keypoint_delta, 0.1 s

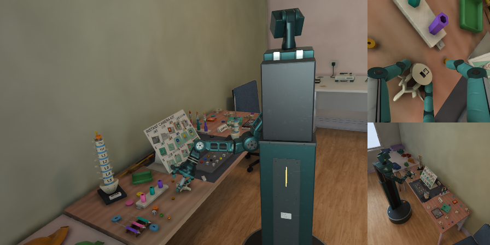R -116 816 1325, -47 84 27, 25 -16 95, 68, tips 0 -52 152, 43 25 152, -22 13 152. Base. Camera 841, -4 33 94, 99 12 0

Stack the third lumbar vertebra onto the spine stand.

R500500500502499508498501492t500507500i500501500m505497500 B500500500
